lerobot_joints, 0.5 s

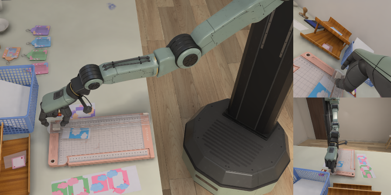R joints 31 52 42 -12 -51 18, 796 -443 51, 10 -10 -99, 71 -69 14, 22, tips 19 29 148, 19 88 150, 8 53 85, -13 48 77. Torso joints 518. Camera 1242 338 1173, -51 -40 -76, -63 78 1
{"j1.pos": 30.5, "j2.pos": 52.1, "j3.pos": 42.4, "j4.pos": -12.5, "j5.pos": -50.9, "j6.pos": 17.8, "grip.pos": 19, "thumb_x.pos": 19.4, "thumb_y.pos": 29.3, "thumb_z.pos": 148.1, "index_x.pos": 19.4, "index_y.pos": 87.7, "index_z.pos": 150.3, "middle_x.pos": 8.3, "middle_y.pos": 52.8, "middle_z.pos": 85.0, "ring_x.pos": -13.3, "ring_y.pos": 48.5, "ring_z.pos": 76.8, "t1.pos": 518.0}

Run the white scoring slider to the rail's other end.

{"j1.pos": 32.1, "j2.pos": 44.6, "j3.pos": 68.0, "j4.pos": -9.2, "j5.pos": -68.4, "j6.pos": 12.1, "grip.pos": 24, "thumb_x.pos": 19.3, "thumb_y.pos": 24.3, "thumb_z.pos": 149.0, "index_x.pos": 19.0, "index_y.pos": 88.8, "index_z.pos": 150.3, "middle_x.pos": 8.3, "middle_y.pos": 52.6, "middle_z.pos": 89.5, "ring_x.pos": -13.3, "ring_y.pos": 48.5, "ring_z.pos": 79.8, "t1.pos": 518.1}
